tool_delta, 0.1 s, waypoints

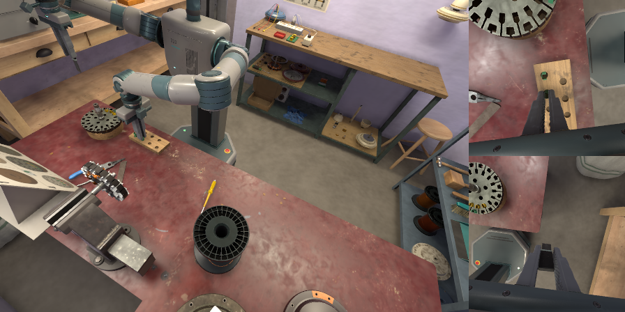R -669 518 971, 0 100 0, -89 -1 46, 25. L -319 703 684, 0 100 0, 49 0 87, 9. Base. Camera 747, 10 75 65, 99 -13 0

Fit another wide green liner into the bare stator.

R500500500500500500491 L503501461499499500499 B500500500
